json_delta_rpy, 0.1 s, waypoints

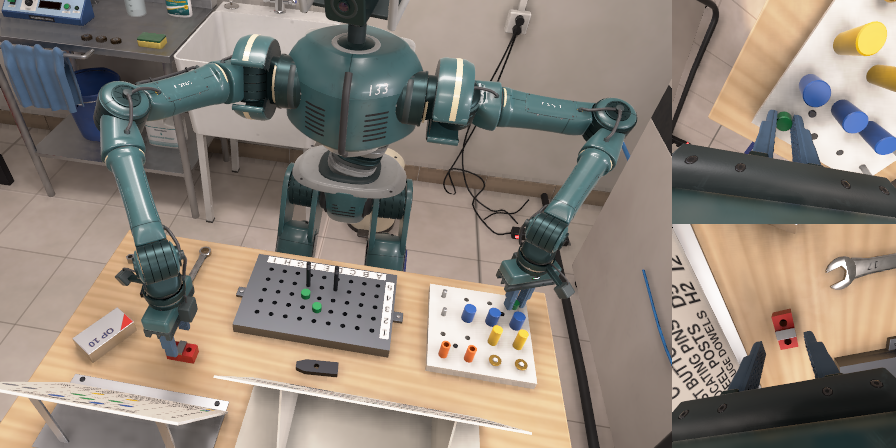R 552 -239 45, 0 0 -100, -100 0 0, 49. L 311 414 16, 0 0 -100, 38 -93 0, 19. Base. Camera 1059 107 874, -72 -9 -68, -16 99 5

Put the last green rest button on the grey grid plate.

{"right": {"position": {"x": -0.5, "y": 0.1, "z": -0.5}, "rotation": {"roll": -0.1, "pitch": 0.0, "yaw": 0.8}}, "left": {"position": {"x": 8.5, "y": -48.3, "z": 29.6}, "rotation": {"roll": 0.0, "pitch": -0.2, "yaw": -0.5}, "grip": 0.00}, "base": {"forward": 0.4, "left": 0.1, "turn_left": 0.0}}
